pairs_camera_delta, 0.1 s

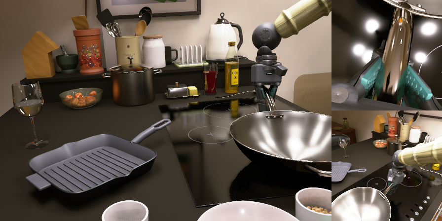R 314 3 960, 1 100 9, -100 2 -2, 0. Camera 372, -6 -95 -29

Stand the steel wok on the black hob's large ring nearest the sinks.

position x=+1 y=+0 z=+0 rotation rx=+1.4 ry=-0.2 rz=+0.6
